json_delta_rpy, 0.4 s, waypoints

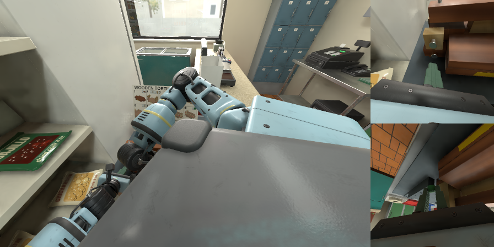R 272 -295 924, -30 -49 -82, 94 -28 -18, 16. L 492 -202 857, 47 -70 -54, -88 -38 -29, 0. Base. Head -62 41. Camera 89 -75 1422, 35 -66 -66, -88 -47 0

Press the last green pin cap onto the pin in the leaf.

{"right": {"position": {"x": 99.2, "y": -4.5, "z": 39.1}, "rotation": {"roll": 29.3, "pitch": -0.9, "yaw": 9.8}, "grip": 0.00}, "left": {"position": {"x": 3.0, "y": -0.7, "z": 30.7}, "rotation": {"roll": -1.8, "pitch": -15.2, "yaw": -3.2}}, "base": {"forward": -0.3, "left": 0.0, "turn_left": 0.0}}
